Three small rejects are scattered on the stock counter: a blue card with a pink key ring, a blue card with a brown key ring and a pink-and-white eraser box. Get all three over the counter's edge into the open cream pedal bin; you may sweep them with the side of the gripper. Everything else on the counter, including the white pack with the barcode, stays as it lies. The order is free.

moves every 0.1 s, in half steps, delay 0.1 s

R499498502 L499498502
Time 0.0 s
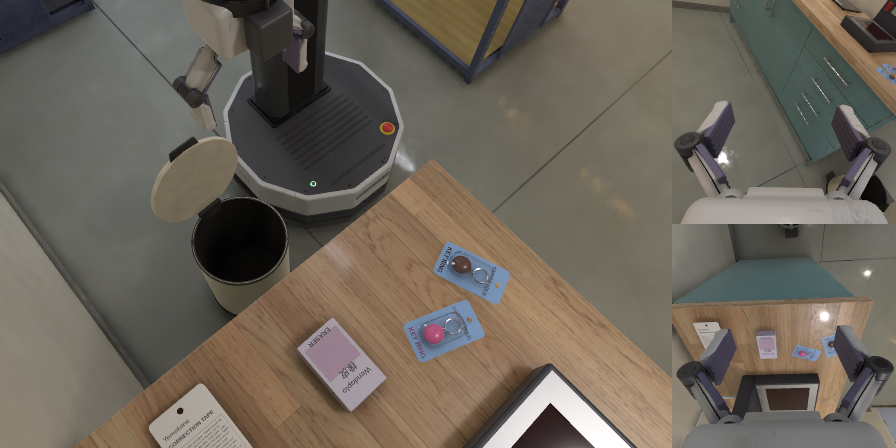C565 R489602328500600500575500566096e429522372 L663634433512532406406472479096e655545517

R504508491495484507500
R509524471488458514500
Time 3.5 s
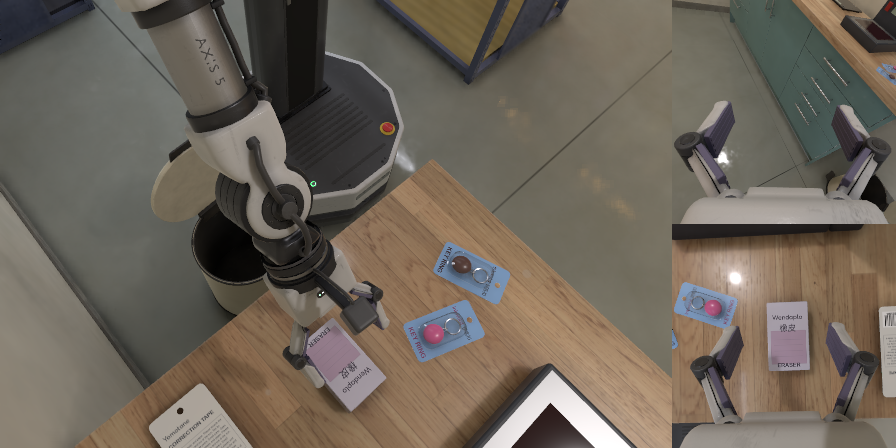C565 R515646276540579454425500434084e466545347 L663634433512532406406472479096e655545518

R497556497506498507500
R497568497508498507500
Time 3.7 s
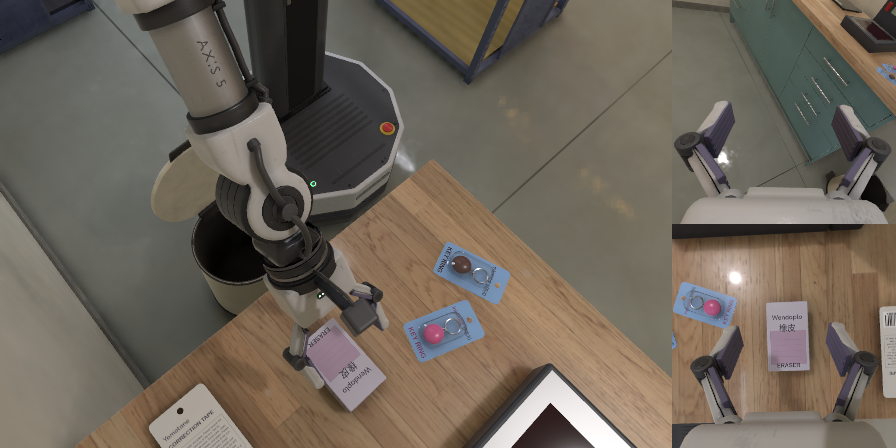C565 R515648276540580455425500433084e467546346 L663634433512532406406472479096e655545517

R498566499507500505500
R497552501505500504500
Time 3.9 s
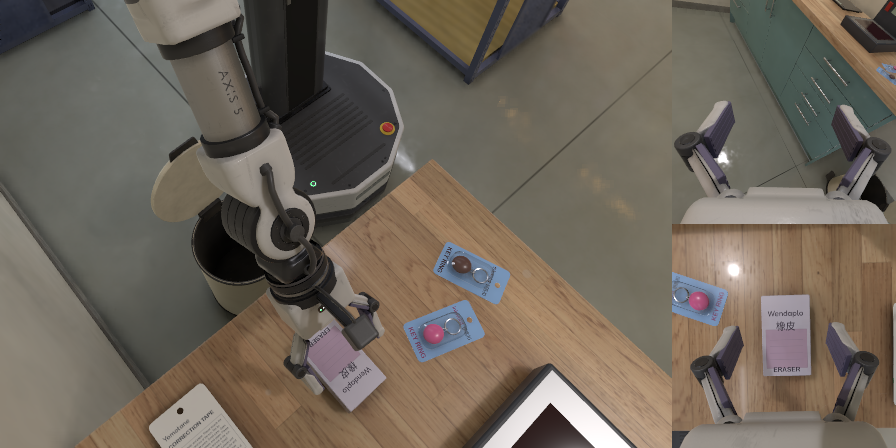C565 R515656275538583458426500433084e472551344 L663634433512532406406472478096e655545517

R497536503503500503500
R498518506
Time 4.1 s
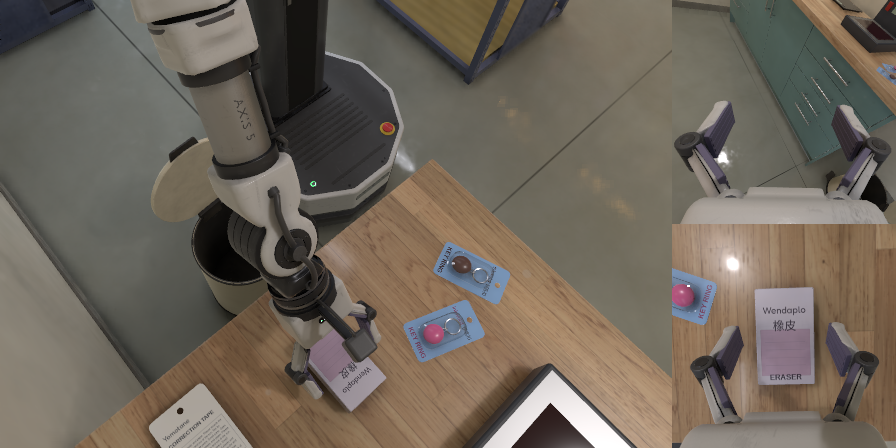C565 R515662275536584460426500433084e475555343 L664634433512532406406472479096e655545517

hold
hold
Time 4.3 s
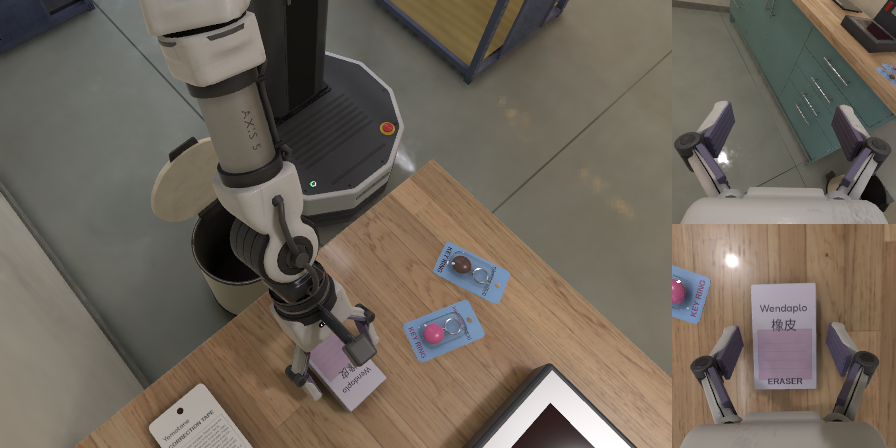C565 R515665275536585461426500433084e477557343 L663634433512532406406472479096e655545518

R499498502
R499498502500500500472
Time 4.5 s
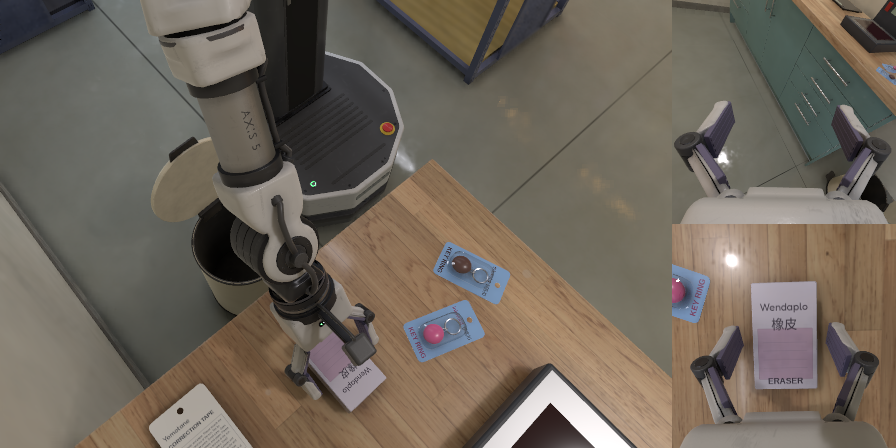C565 R515665275536585460426500433084e477557343 L663634433512532406406472479096e655545518

hold
hold
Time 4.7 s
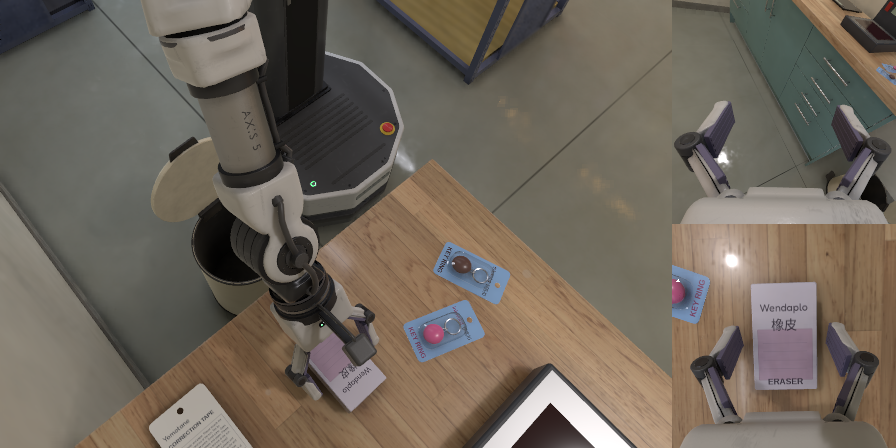C565 R515665275536585461426500433082e477557343 L663634433512532406406472479096e655545518

hold
R498494504
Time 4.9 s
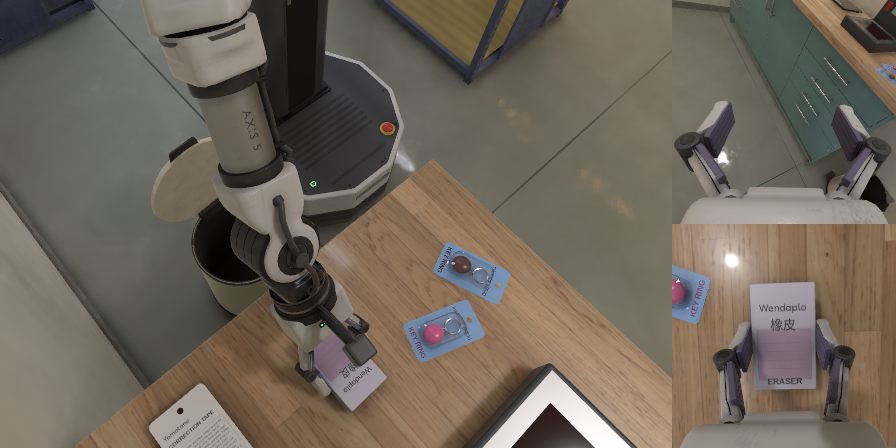C565 R515665275536585461426500433059e477557343 L663634433512532406406472479096e655545518

R498470504496504500500
R497444507492510499500
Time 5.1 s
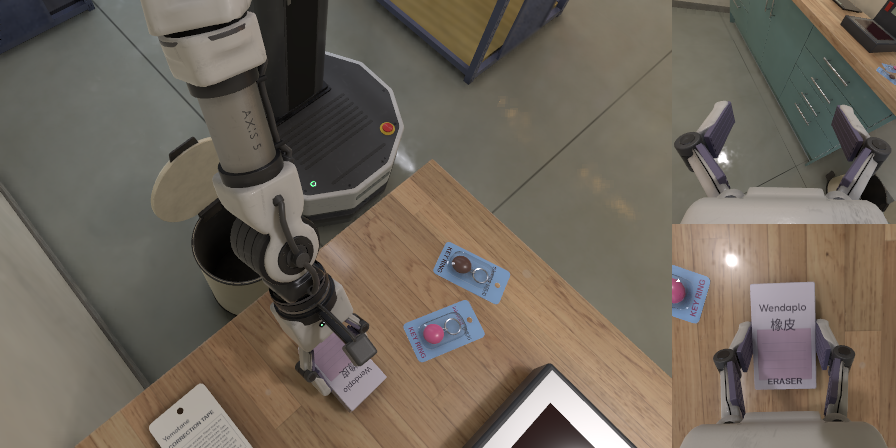C565 R515664275536585461426500433059e477557343 L663634433512532406406472479096e655545518

R492426531494518500500
R487424559496526498500
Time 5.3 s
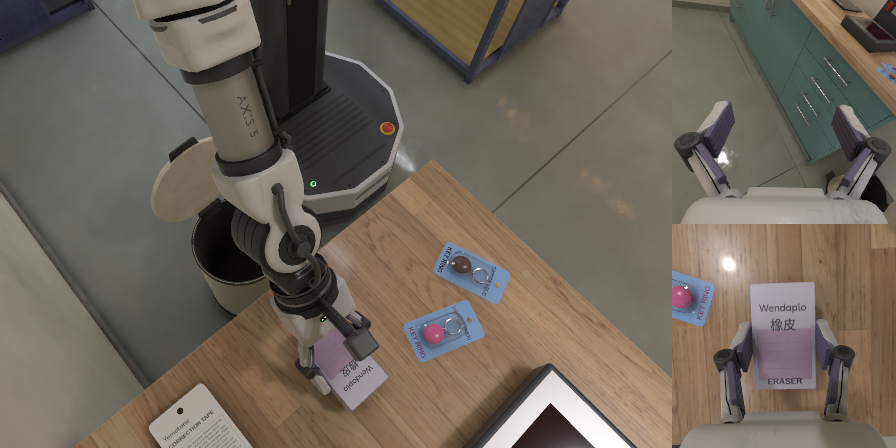C565 R515659275534583457424498435059e474552344 L663634433512532406406472479096e655545518

R480444587500532500500
R479472606502532501500
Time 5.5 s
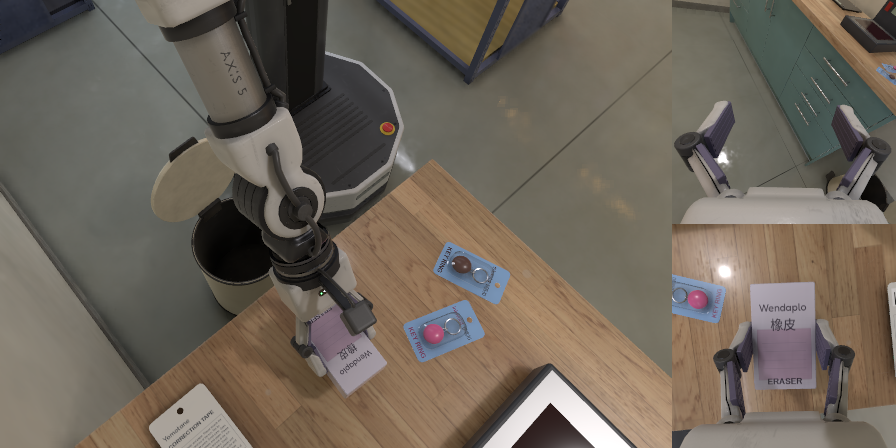C565 R513651280531583453418498443059e468544347 L663634433512532406406472479096e655545518

R476490613504532502500
R474498612506530502500
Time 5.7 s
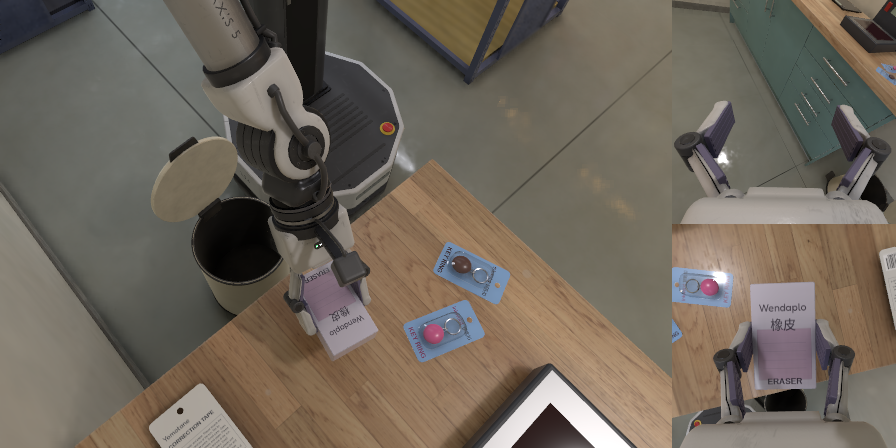C565 R511647291525583450412498453059e462539350 L663634434512532406406472479096e655545518

R471506614505528504500
R469512615504526506500
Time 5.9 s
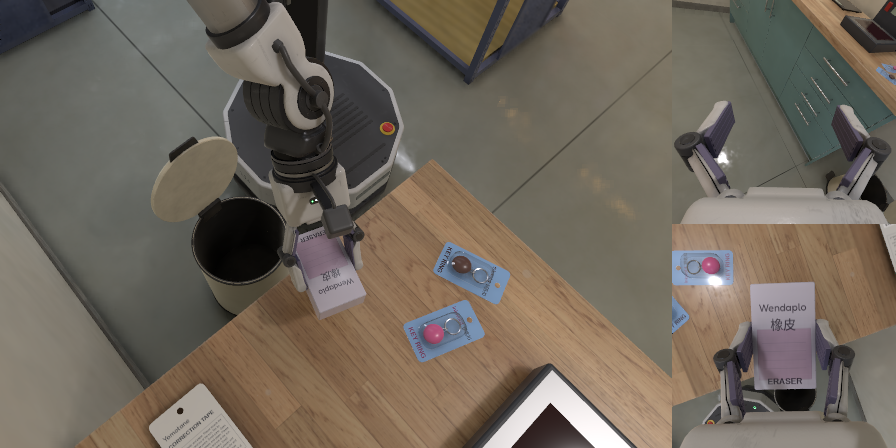C565 R509647302519583448407498463059e459536351 L663634433512532406406472479096e655545517

R466522609506524507500
R464536604507522505500
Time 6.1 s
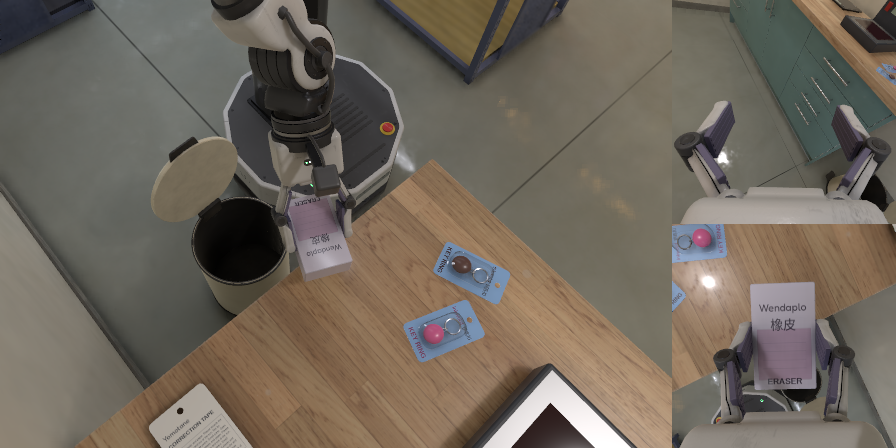C565 R506648314513584448404497472059e458535352 L663634433512532406406472479096e655545517

R462554599509522506500
R459566589510520506500
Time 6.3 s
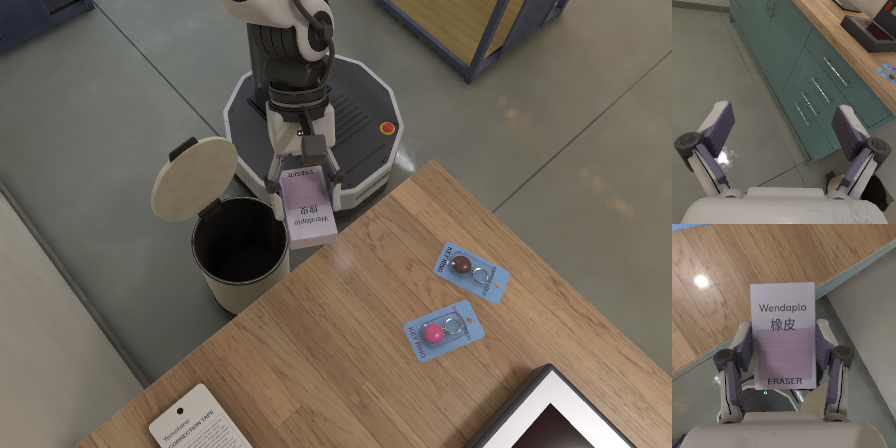C565 R502651325507585448402496480059e460536351 L663634433512532406406472479096e655545517

R460578577512518507500
R461588564510516506500
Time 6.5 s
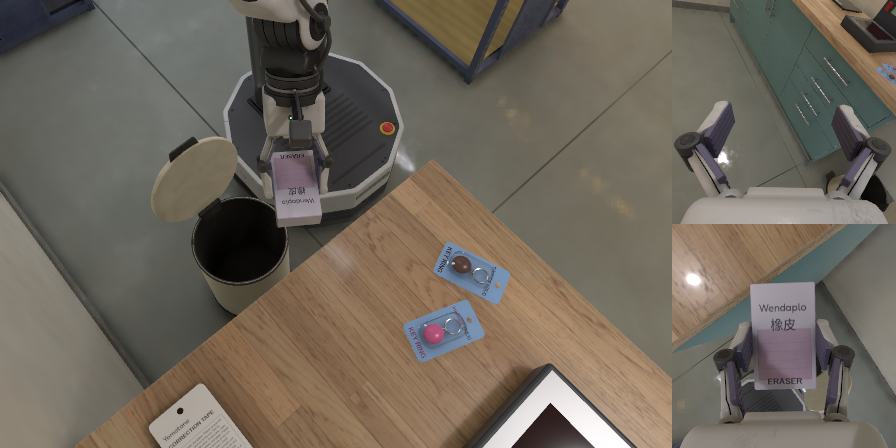C565 R498658335502587451401494487059e466540349 L663634433512532406406472479096e655545517

R461598553509516506500
R463600543508516507500
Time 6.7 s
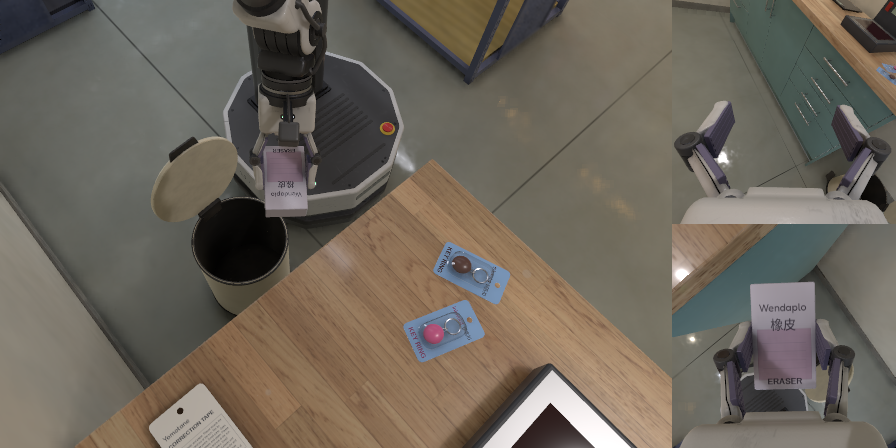C565 R494667342497589454401493493059e474547346 L663634433512532406406472478096e655545517

R464602535506516507500
R466604530504516506500
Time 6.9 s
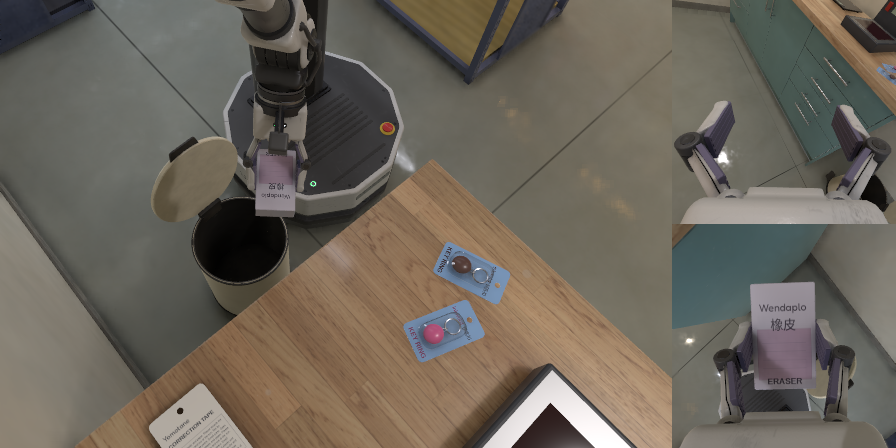C565 R490678346492590457400490498059e483556344 L663634433512532406406472478096e655545517

R466604525503514503500
R467604523501514503500
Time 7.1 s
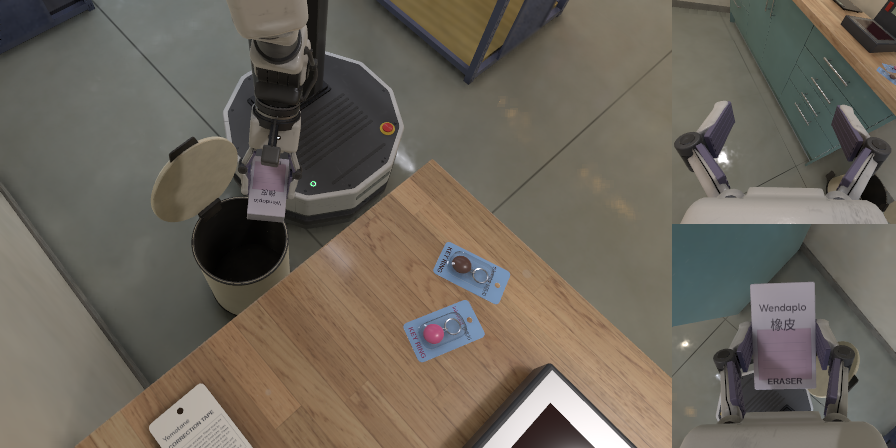C565 R487690349487590459401488504059e492568343 L664634433512532406406472478096e655545517

R467604523498514504500
R469604524497514503500
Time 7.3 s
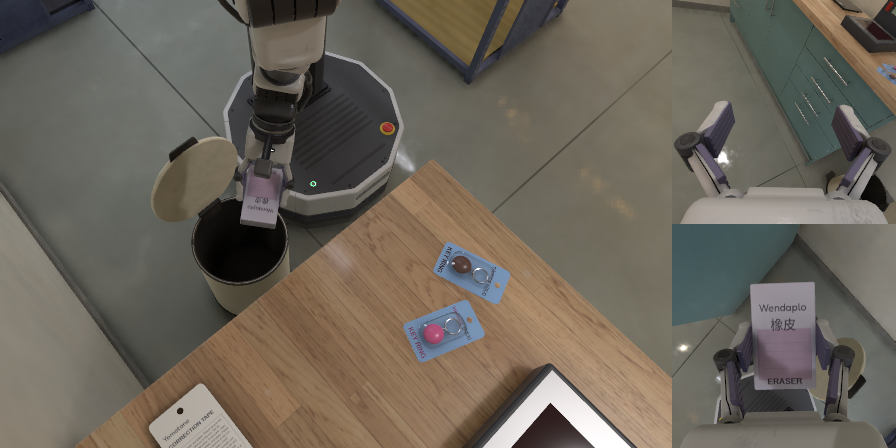C565 R484701351484590460401487509059e498580344 L664634433512532406406472478096e655545518

R468604526497512501500
R467604528498510499500
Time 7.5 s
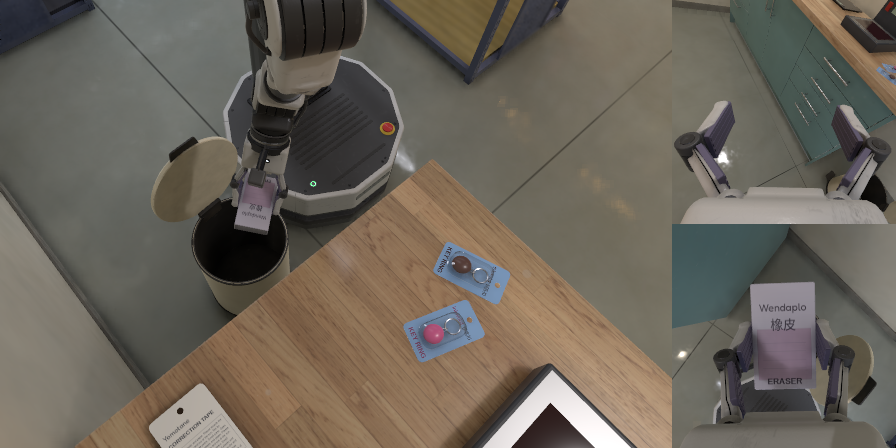C565 R480713353481589459402486515059e503592347 L663634433512532406406472478096e655545518

R466602530498510499500
R466600530496510498500
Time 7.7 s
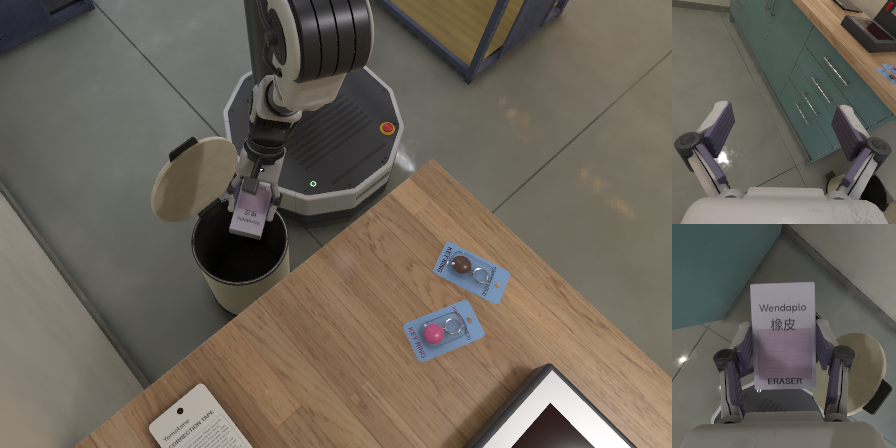C565 R477724356479589459403486519059e505605351 L664634433512532406406472479096e655545518

R468602532497510497500
R469602535497510497500
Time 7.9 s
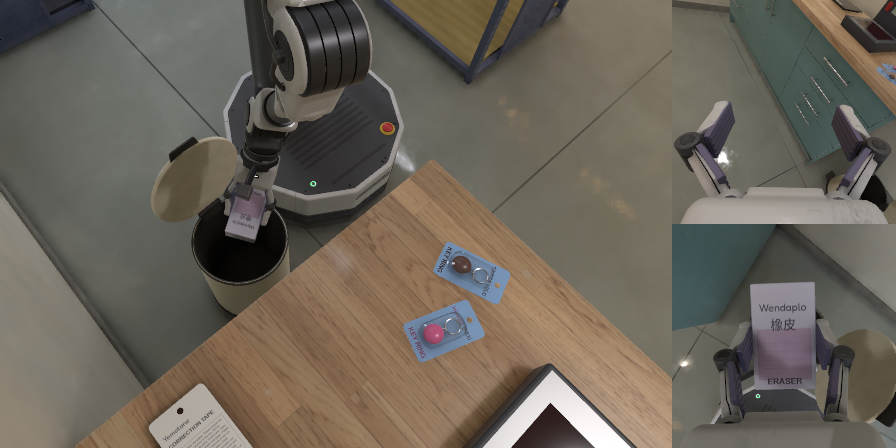C565 R473735359478588459404486523059e506616356 L663634433512532406406472479096e655545518

R469602535498510495500
R469602535498510495500
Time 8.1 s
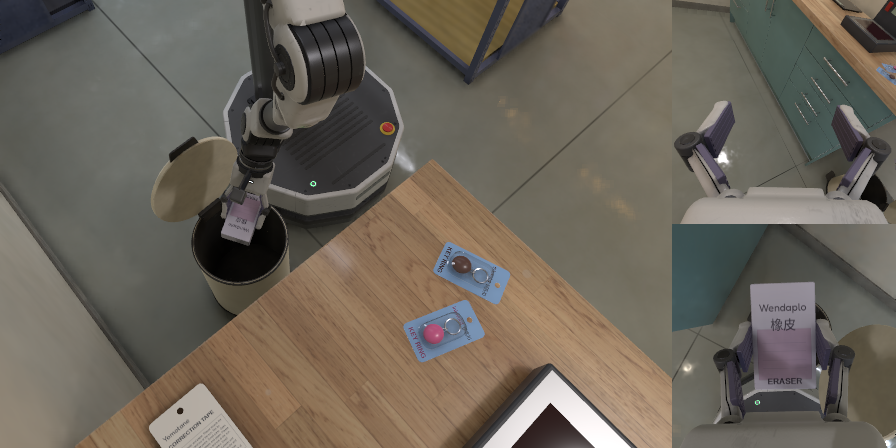C565 R470746363477588459404487526059e505627362 L664634433512532406406472479096e655545517

R470600536499510493500
R472600538499510491500
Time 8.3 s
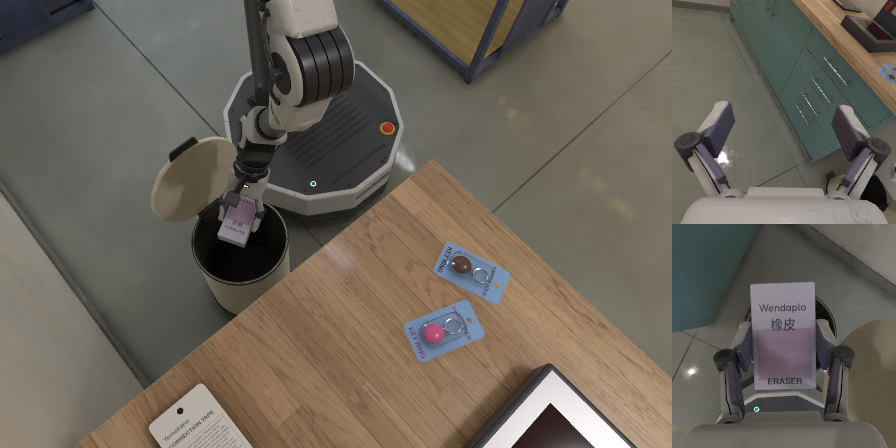C565 R467758366477588459405489530059e502638369 L664634433512532406406472479096e655545517

R477596536499510491500
R481588531498508488500
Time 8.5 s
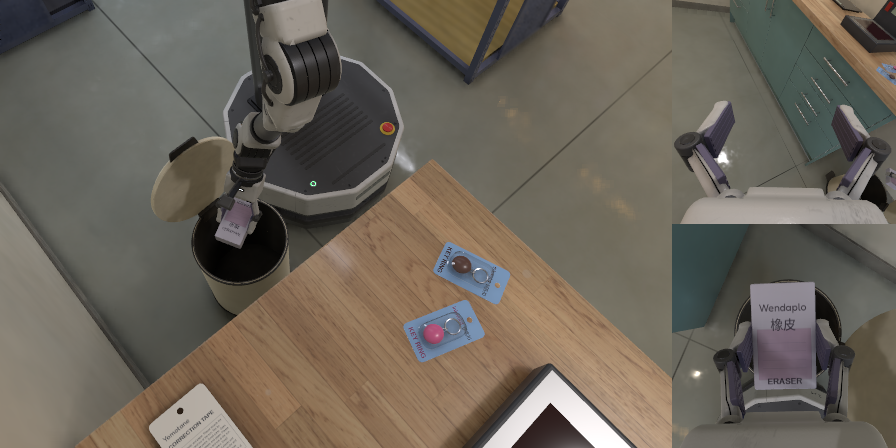C565 R464769370478589460406492534059e498647378 L664634433512532406406472479096e655545517

R486574524498506488500
R491554518497504490500
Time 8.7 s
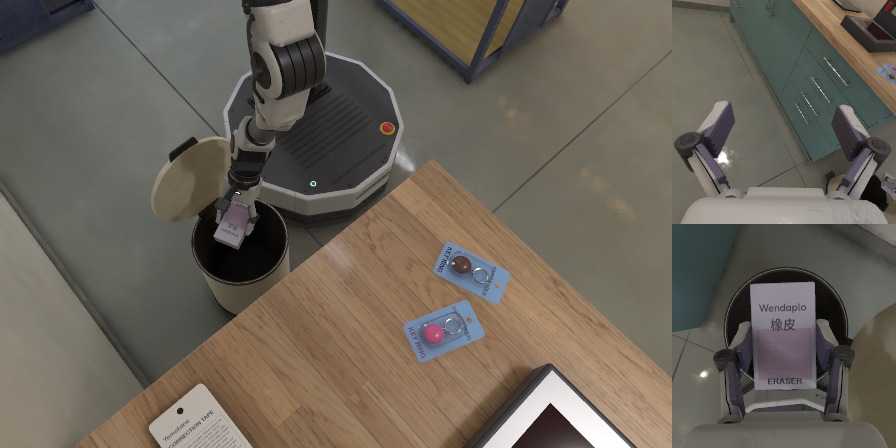C565 R462779373479589460407495537059e493655387 L664634433512532406406472479096e655545517

R496528509499502493500
hold
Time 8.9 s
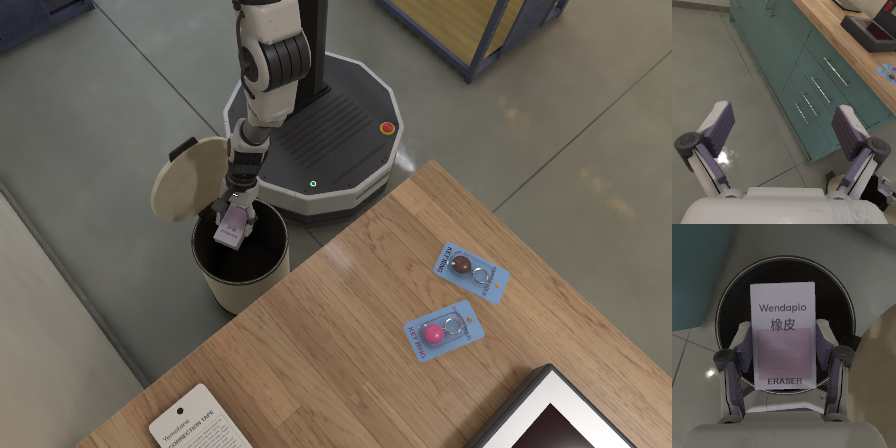C565 R461785376482590460408499539059e488660394 L663634433512532406406472479096e655545517

hold
hold
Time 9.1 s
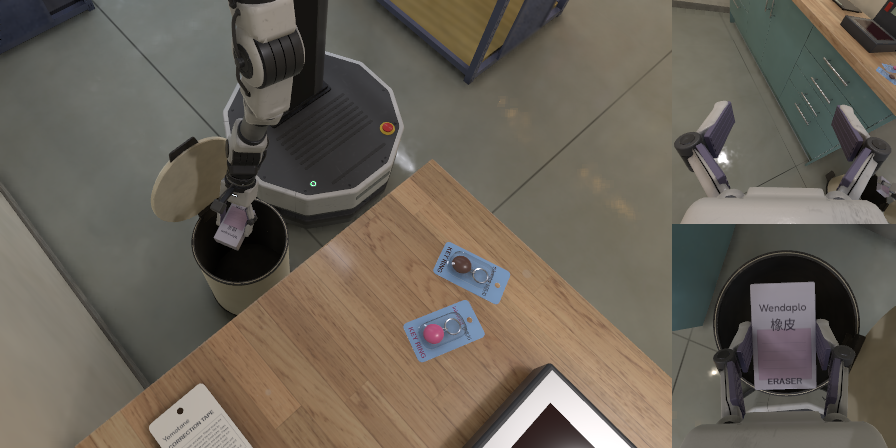C565 R461786376483590459408500539059e486661396 L663634434512532406406472479096e655545517

hold
hold
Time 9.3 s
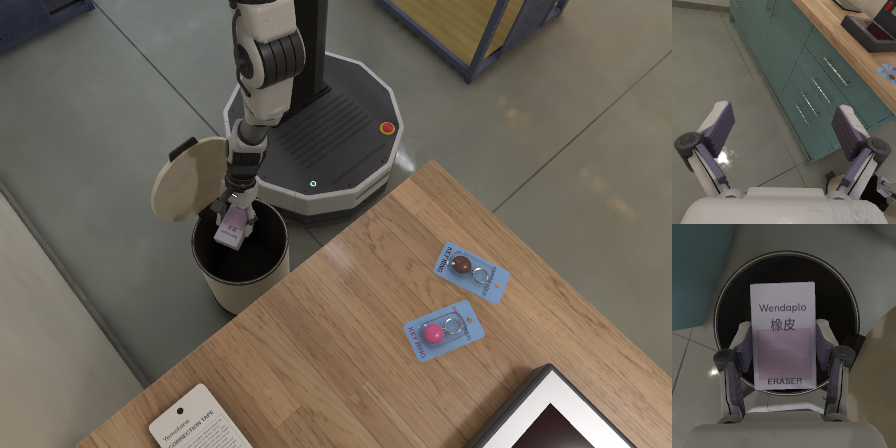C565 R461786376483590460408500539059e486661395 L664634433512532406406472479096e655545517

R498500499
hold
hold
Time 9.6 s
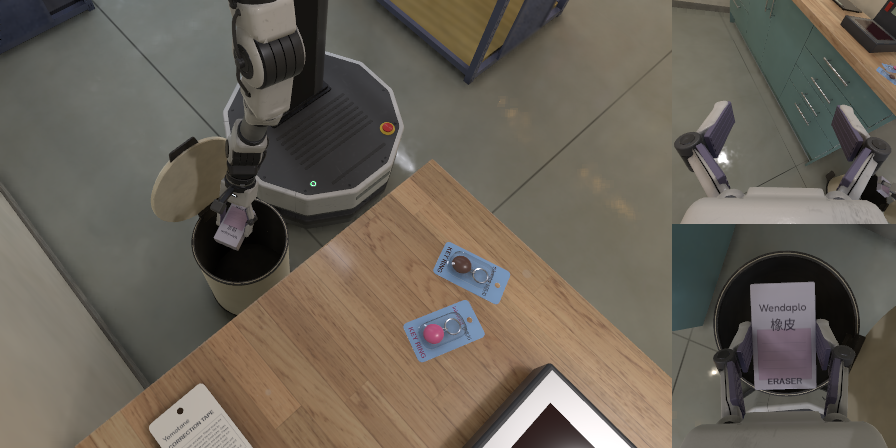C565 R461786376483590459408500539059e486661395 L664634433512532406406472479096e655545517

hold
R498502499 L497502501
R498514499e501514498 L497514501e500516494
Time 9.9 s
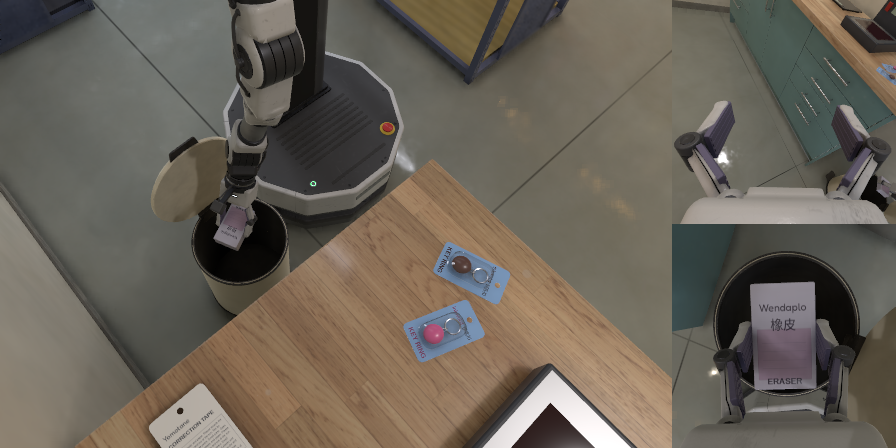C565 R461787376483590459408500539059e486661396 L664634433512532406406472479096e655545517

R499530502e503530497 L497528501e500532496
R500544500e499544502 L497542501e500544494
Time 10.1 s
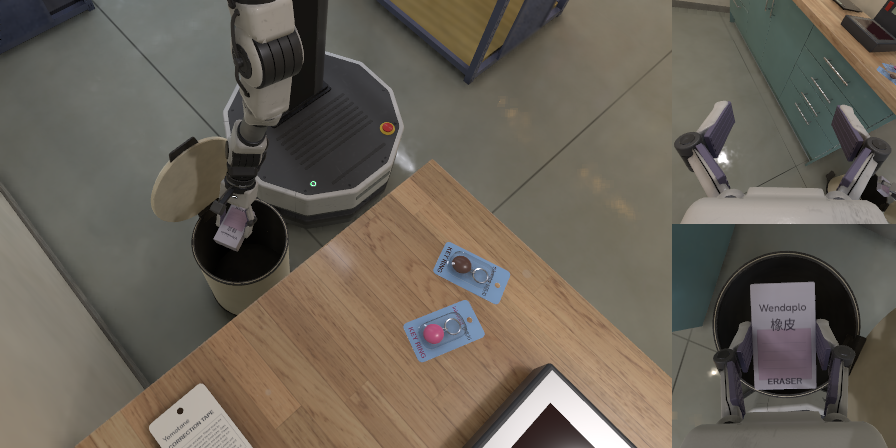C565 R460788376483590460408500539059e486662396 L663635433512532406406472479096e655546517

R500552500e490552515 L497552501e502550486
R499548502e494548510 L497548501e503548488
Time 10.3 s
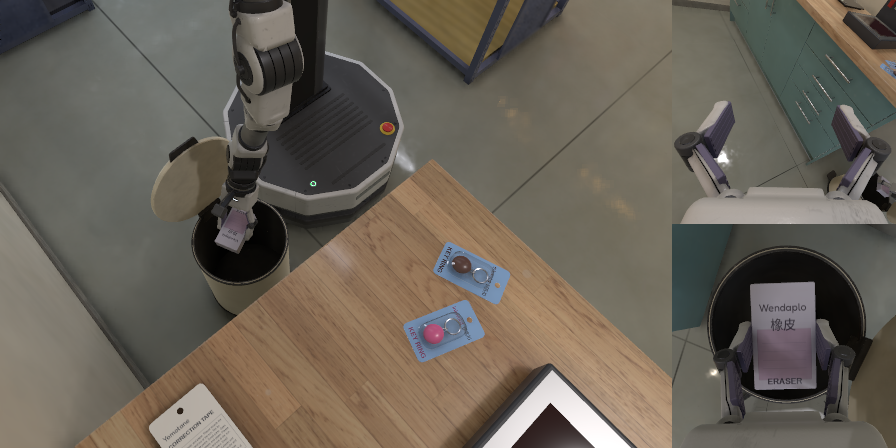C565 R461793376483590460408500539059e486667396 L663640433512532406406472479096e655551517

R499544502e498544504 L497542501e500544494
R498540499e501542498 L499538502e500542496
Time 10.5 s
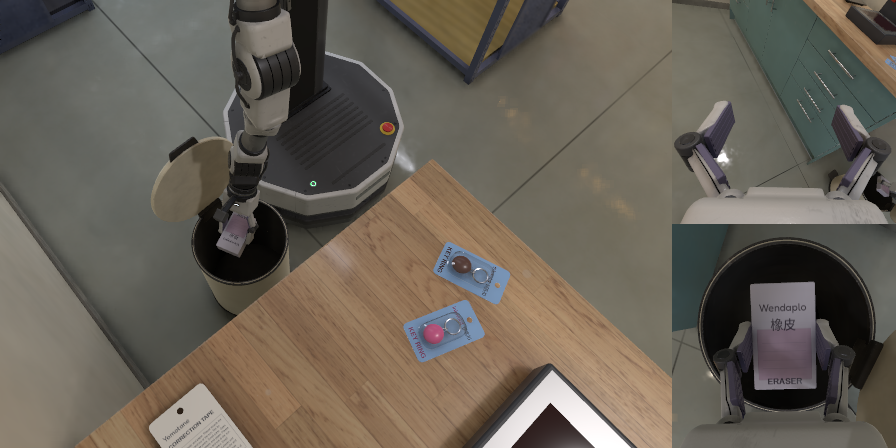C565 R461798376483590459408500539059e485673398 L663646433512532406406472479096e655556515

R498540499e501542498 L497540501e500542496
R500540500e502540496 L497538501e500542496
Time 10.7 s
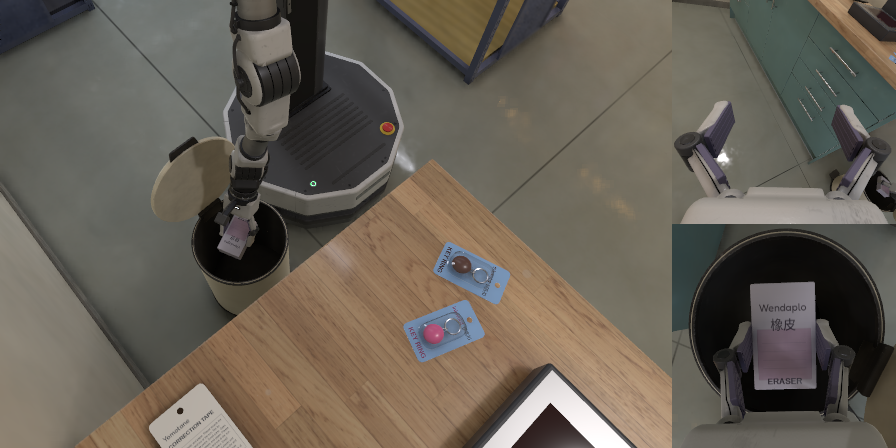C565 R461803376483590459408500539059e485677398 L663650434512532406406472479096e655560516

R499538502e505540493 L497536501e498540499
R499526502e515530480 L499526502e497532507
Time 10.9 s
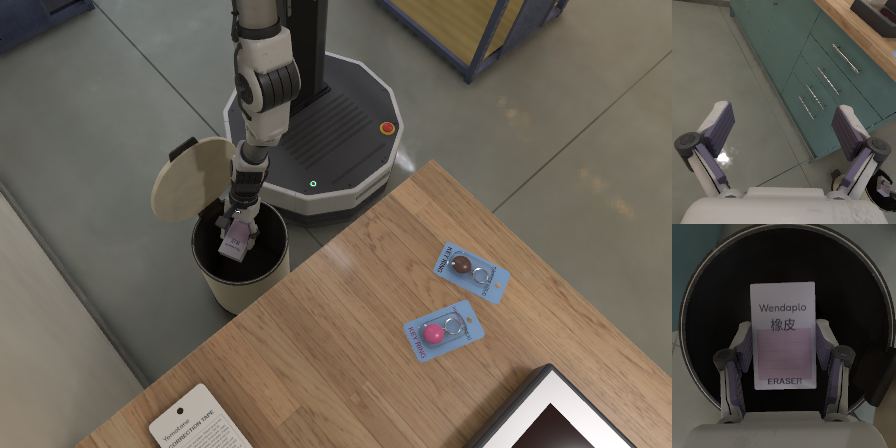C565 R461807376483590459408500539059e485681398 L663655433512532406406472479096e655565516

R498512499e511516483
Re505504493 L497500501
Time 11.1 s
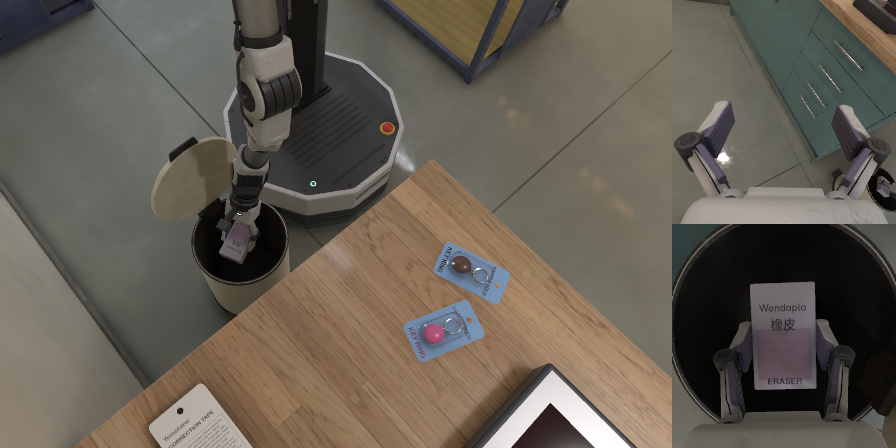C565 R461810376483590459408500539059e486685396 L663658434512532406406472479096e655569517

hold
hold
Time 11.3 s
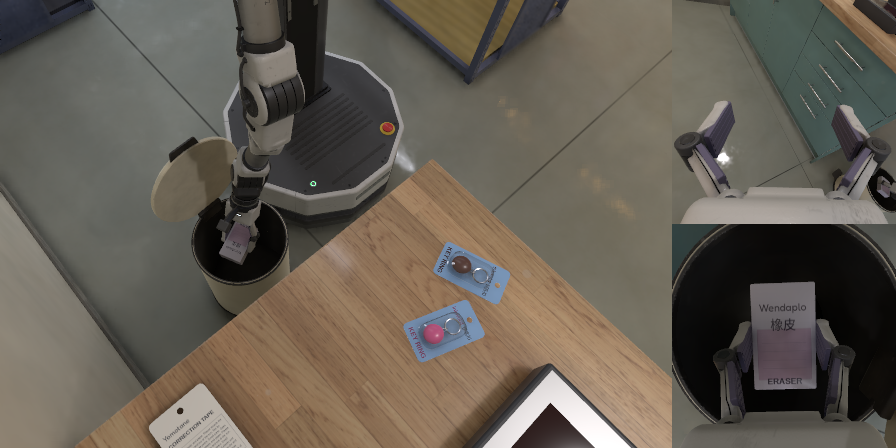C565 R461811376483590459408500539059e487686395 L664658434512532406406472479096e655569518

hold
R500500500500500500520
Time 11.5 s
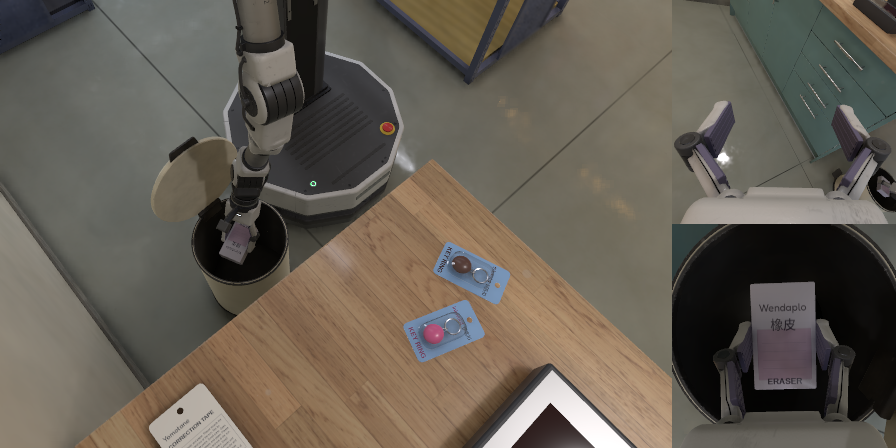C565 R460811376483590459408500539059e486686395 L663658434512532406406472479096e655569517

hold
hold
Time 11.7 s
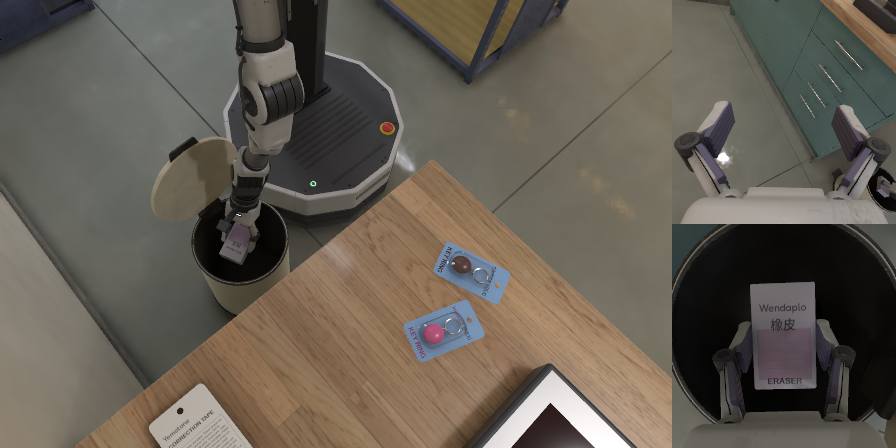C565 R461811376483590459408500539064e486686395 L663658433512532406406472479096e655569517

hold
hold
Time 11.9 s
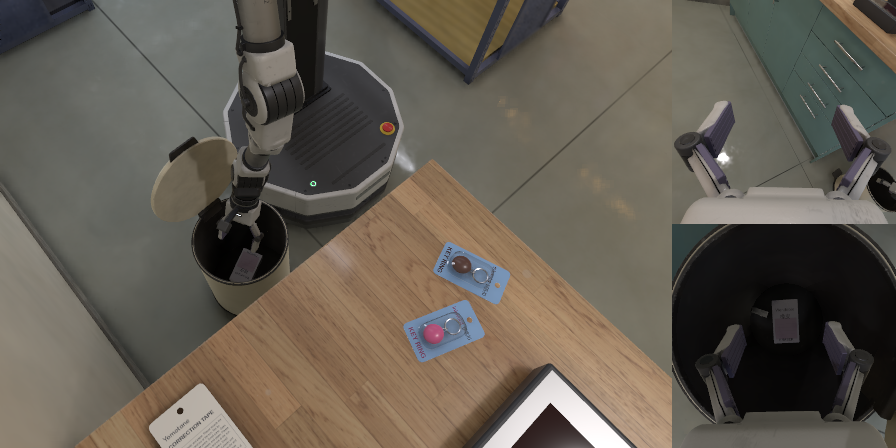C565 R461811376483590459408500539079e486686395 L663658434512532406406472479096e655569517

hold
R497462501501502507500
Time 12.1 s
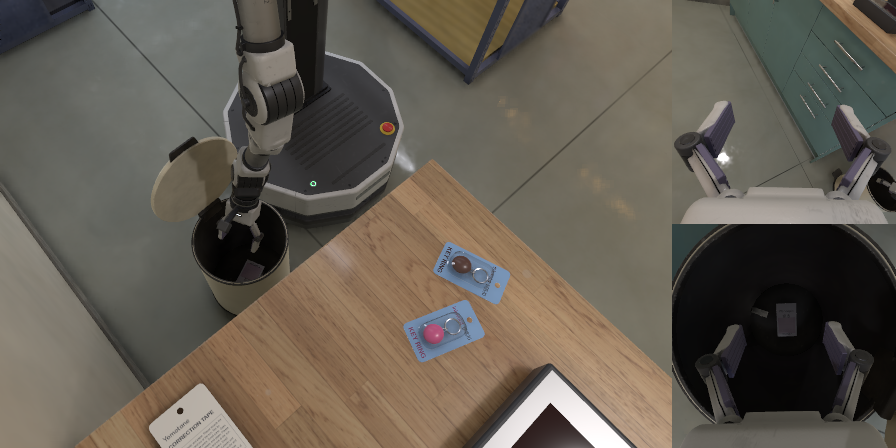C565 R461811376483590459408500539079e486686395 L663658434512532406406472479096e655569517

R498420499504502512500
R502394494505500515500
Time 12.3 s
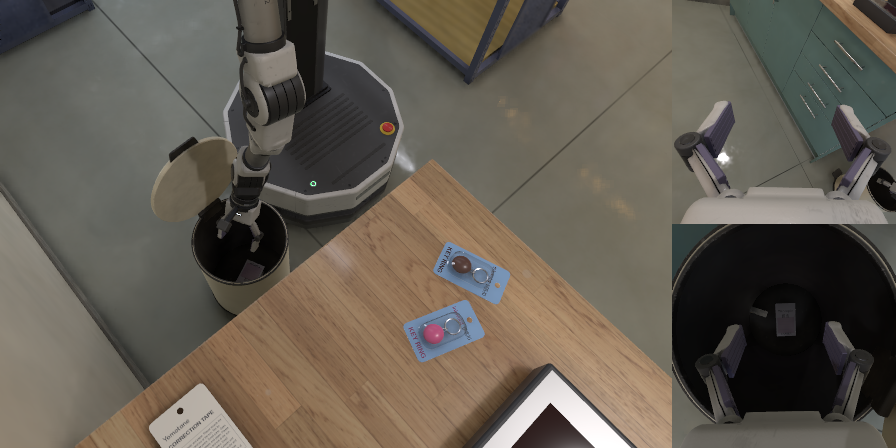C565 R460808376481590460408498539079e489684392 L663658434512532406406472479096e655569517

R505390493506500513500
R512386487506498511500
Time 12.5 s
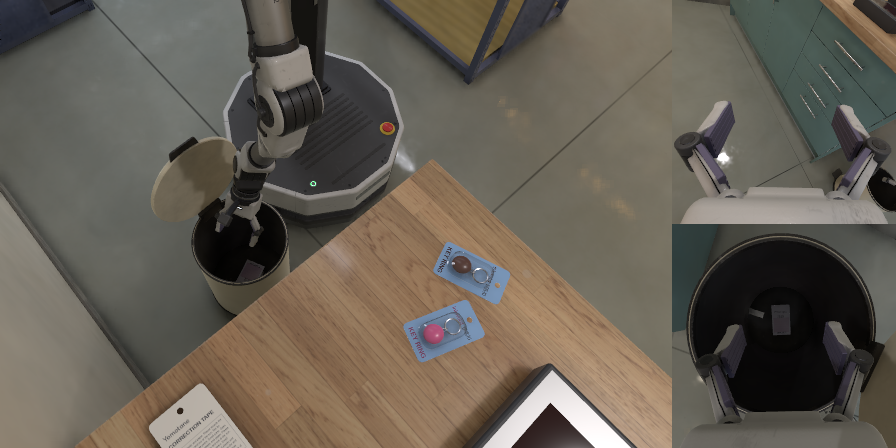C565 R461797375477589461408493539079e496675382 L664658433512532406406472479096e655569517

R517388479504498510500
R527390472503496508500
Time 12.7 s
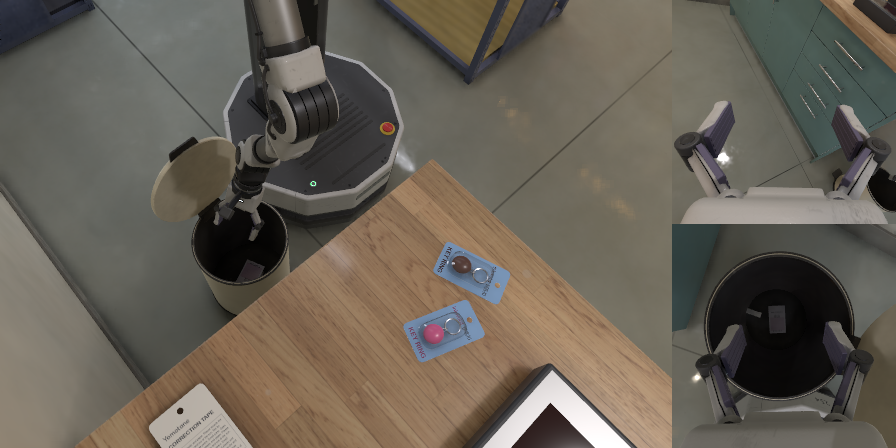C565 R462785374474589463408489539079e501666373 L664658433512532406406472479096e655569517

R531394467504496506500
R535396462505496504500
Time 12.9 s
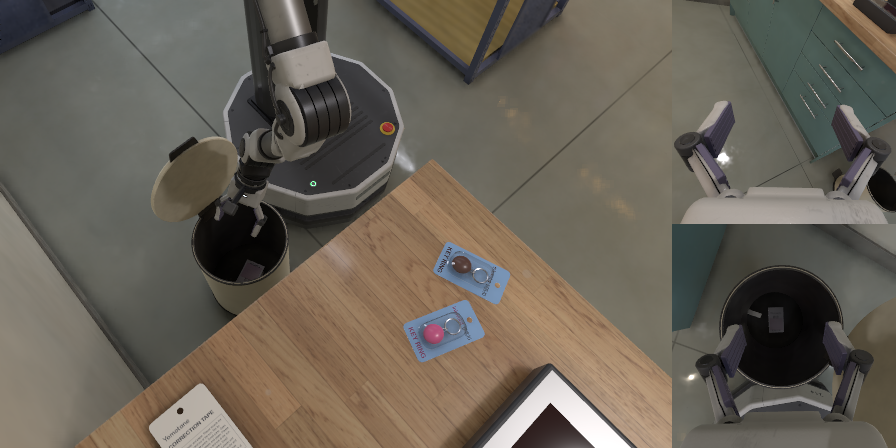C565 R465774372472589464408486537079e505656365 L663658434512532406406472479096e655569517

R537398461503496503500
R539398462502496501500
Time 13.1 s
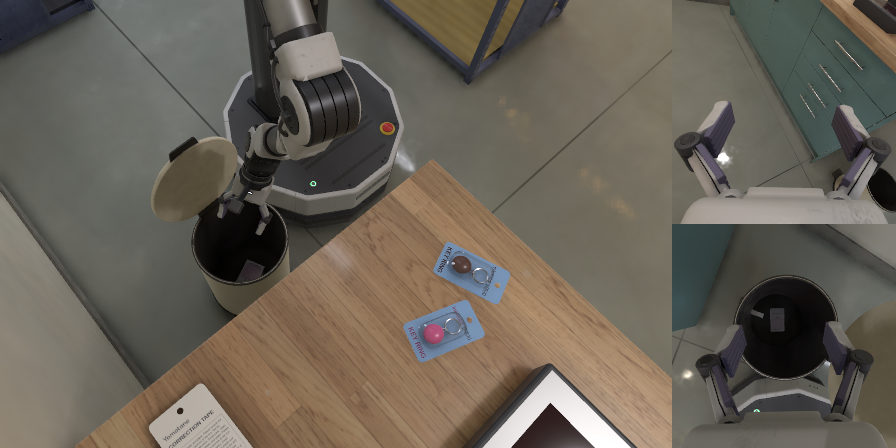C565 R468763368471589465408484535079e507645359 L663658433512532406406472479096e655569517

R541398463502494501500
R541398463502494501500
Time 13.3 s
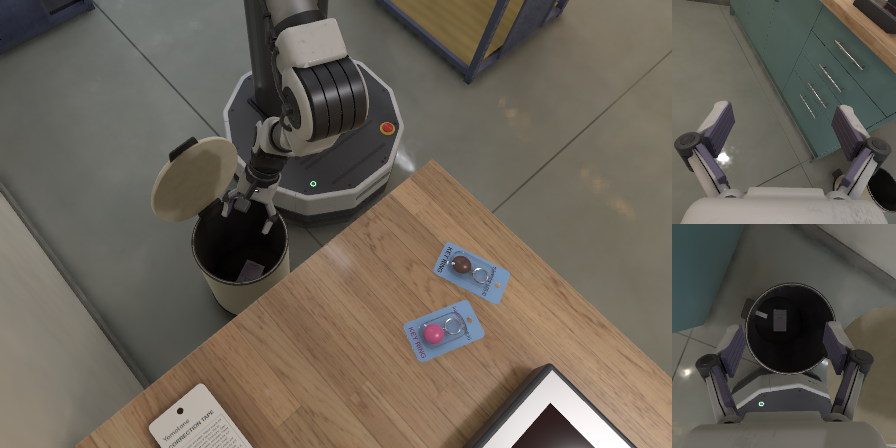C565 R473752364472590466407484534079e508634353 L663658433512532406406472479096e655569517

R541398463502494501500
R540398465503494499500
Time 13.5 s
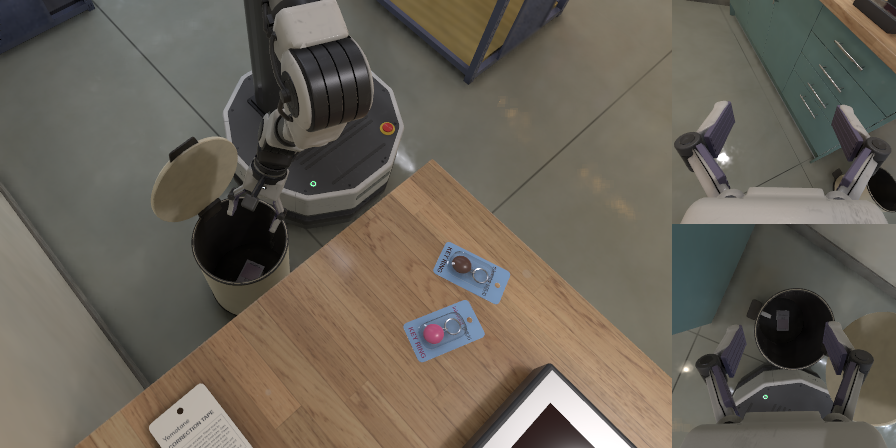C565 R477741360472590466407483532079e508622350 L663658433512532406406472479096e655569517

R540396466503494499503
R539396468503492499500
